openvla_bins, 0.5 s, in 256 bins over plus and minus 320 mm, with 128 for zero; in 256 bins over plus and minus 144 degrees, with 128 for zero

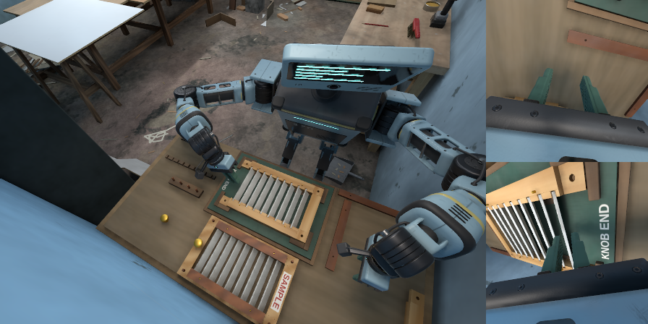R -31 69 837, 50 65 57, -74 -3 68, 16. L 319 289 589, 6 56 83, 47 -75 47, 45. Base. Camera 1675, -6 -55 -83

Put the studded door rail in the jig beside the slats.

126 121 118 138 110 139 37 128 128 128 128 128 128 105 128 128 128
